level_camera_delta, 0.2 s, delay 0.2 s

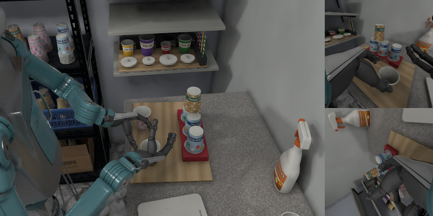R 10 677 647, 34 -42 84, 54 82 19, 88, tips 15 -5 125, 21 98 126, 4 98 126. L -63 775 706, 58 72 -37, -54 0 -84, 88, tips 15 5 125, 21 -98 126, 5 -98 125. Base. Camera 1812, 0 67 74, 100 -1 0

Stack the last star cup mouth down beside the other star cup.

R500500500500500500501t500500500i500500500m500500500 L518530488500500500496t500498500i500502501m500502500
